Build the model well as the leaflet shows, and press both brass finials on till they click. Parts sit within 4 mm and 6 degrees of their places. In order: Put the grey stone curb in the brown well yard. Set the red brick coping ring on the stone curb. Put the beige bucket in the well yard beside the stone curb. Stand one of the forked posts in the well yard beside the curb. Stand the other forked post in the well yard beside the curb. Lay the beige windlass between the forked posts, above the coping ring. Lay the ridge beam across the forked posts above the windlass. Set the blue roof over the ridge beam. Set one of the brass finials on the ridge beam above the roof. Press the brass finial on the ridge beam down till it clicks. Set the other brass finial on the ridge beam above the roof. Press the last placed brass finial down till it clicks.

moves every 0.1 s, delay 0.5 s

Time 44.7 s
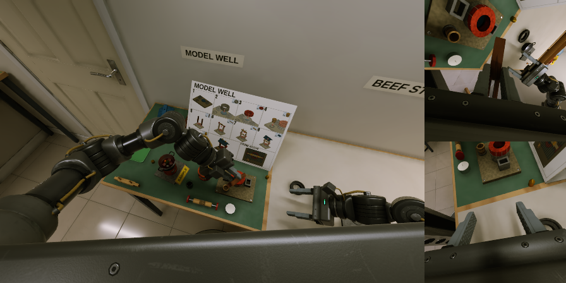C556 R565657292430566527535500594072e645587225 L517641309568571480574436521019e412605309

L491507515477476506500
L491508513479478506500
L493508510481481506500
L496511506487487504500
L499512502495494502500
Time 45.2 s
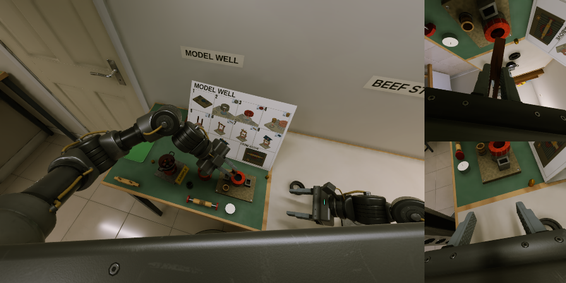C556 R565657292430566527535500594072e644587225 L514642315567571480559464572019e411603310

L500508500499498501500
hold
hold
L499503500500500499500
L499506500
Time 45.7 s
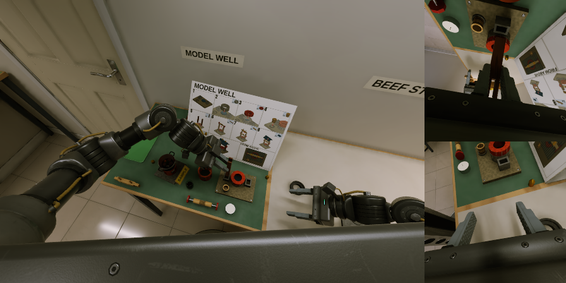C556 R565658292430566527535500594072e645587225 L510646321568571480530499595019e410605308

L499507500
L500505500
L500504500
L500504500
L500505500
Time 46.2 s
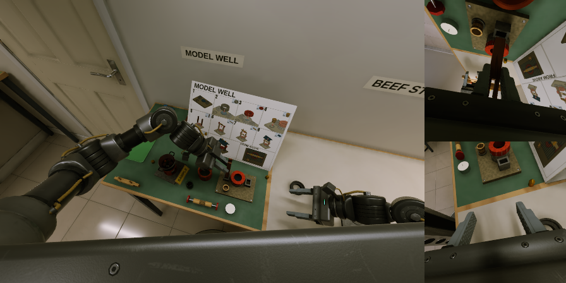C556 R565658292430566527535500594072e644587225 L510649321568571480528500596019e410606307

L500506500
L500509500
L501511499
L501508500
L500507499
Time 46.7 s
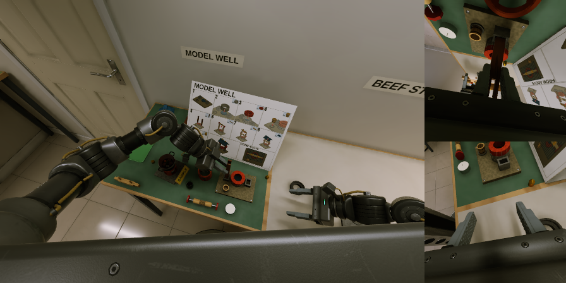C556 R565658292430566527535500594072e644587225 L510651322568571480528500596019e410607306

R499499499
hold
L500501500
hold
L500500500500500500500
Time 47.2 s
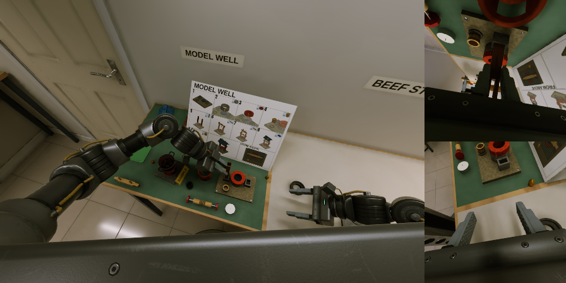C556 R565658292430566527535500594072e644587225 L510655321568571480528500596019e410609305

hold
hold
hold
L500500500500500500514
hold
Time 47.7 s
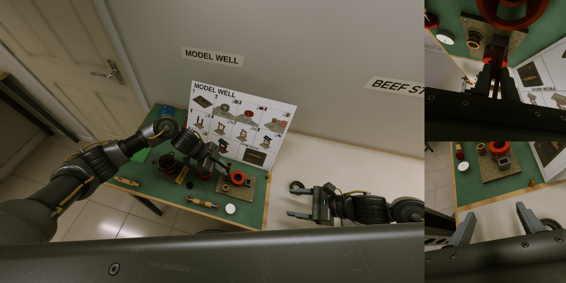C556 R565657292430566527535500594072e645587225 L510656321568570480528500596019e410609305

hold
hold
R500500500
hold
hold
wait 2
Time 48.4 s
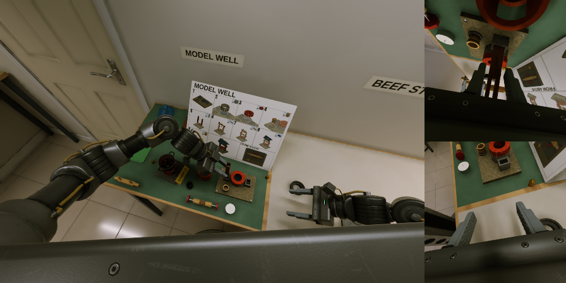C556 R565657292430566527535500594072e644587225 L510656321568570480528500596033e410609305

hold
hold
hold
hold
hold
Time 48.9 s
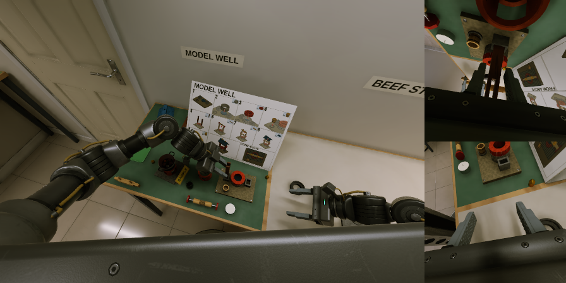C556 R565657292430566527535500594072e644587225 L510656321568570480528500596033e410609305

hold
hold
L493493502
L487486504501501501500
L482483510508506503500
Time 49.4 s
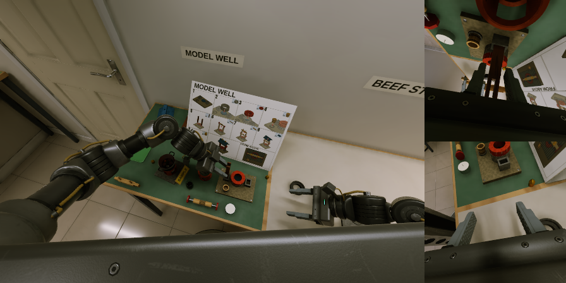C556 R565657292430566527535500594072e644587225 L510656321568570480528500596033e410609305

L479485516516512506515
L471487525522516509500e485462522
L463488531525518510500e481457522
L457490536525518510500
L455492536524518509500
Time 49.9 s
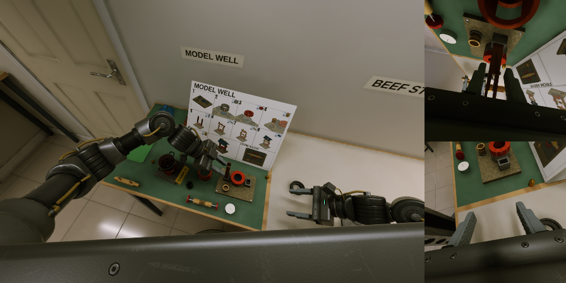C556 R565657292430566527535500594072e644587225 L506652323567571480529499596033e408608306

L453494537524518509500
L454497537524517509500
L455499539525517510500
L456501540525517510500
L458503542525518510500
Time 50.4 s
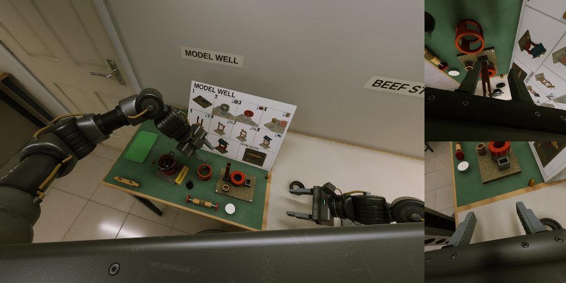C556 R565657292430566527535500594072e644587225 L489646337551586495558470576048e400591315

L460505544525518510500
L465507545526519510500
L470510546527519510500
L479513546527519510500
L487516546527519510500
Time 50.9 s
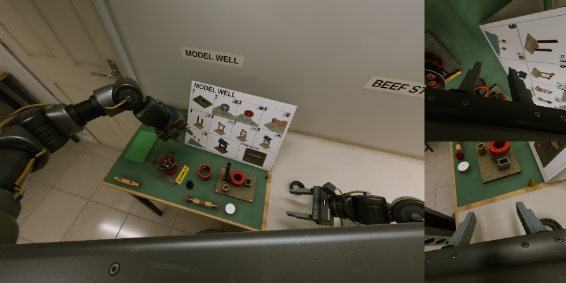C556 R565657292430566527535500594072e644587225 L466645358539590520582456536048e388581314

L499519545527519510500
L509521544528519510500
L520522540526518509500
L526521535523517508500
L523517524516512505500
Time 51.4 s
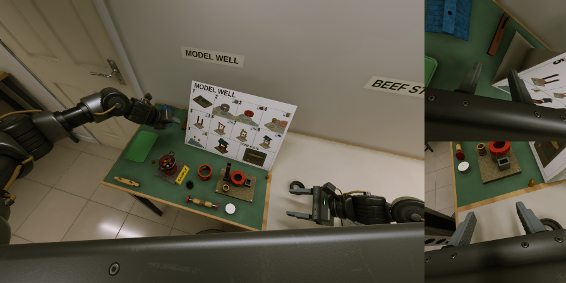C556 R565657292430566527535500594072e645587225 L451650381535581548594467487048e380581309

L515512515509506502500
L508506506
L504502501501500500500
hold
L501500500
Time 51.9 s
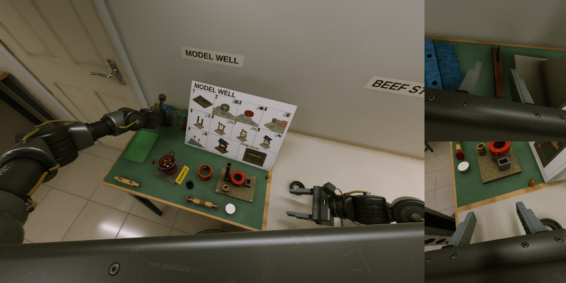C556 R565657292430566527535500594072e645587225 L457661402542562567586497449048e390591310

L501501501
L505506507
L509512513
L512516518
L512517518
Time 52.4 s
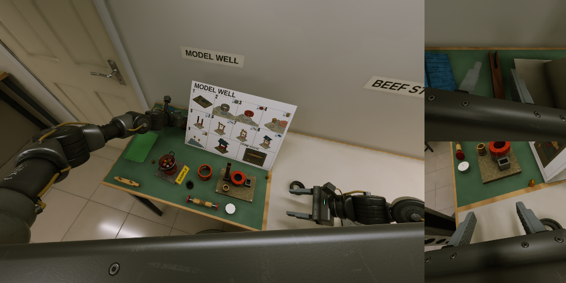C556 R565657292430566527535500594072e645587225 L460663405543559568585500447048e397594312

L510514515500501500500
L506510510
hold
L501502501
hold
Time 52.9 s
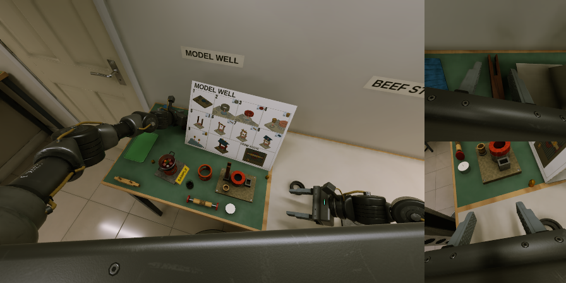C556 R565657292430566527535500594072e645587225 L464668410543559568585500447048e406596314

L501500500500500500460
L500500500500499500460
L500500500500499500460
hold
L499499499500500500466
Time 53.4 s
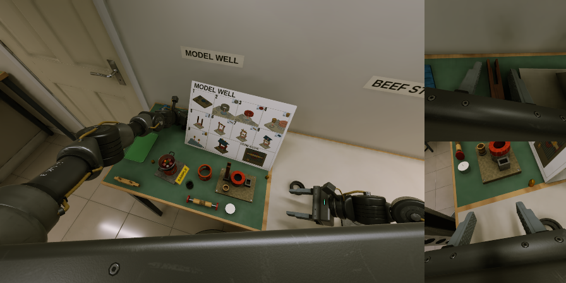C556 R565657292430566527535500594072e645587225 L466672414544559568584500446048e419597315

hold
L500500500
hold
L500500500
hold
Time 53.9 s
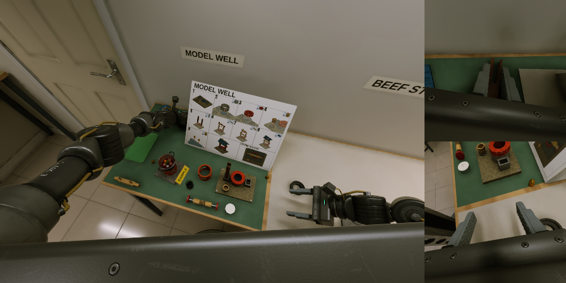C556 R565657292430566527535500594072e644587225 L466672414543559568585500447019e419598315

hold
hold
hold
L499491499500501500500
L497481497
L488476491500504500500
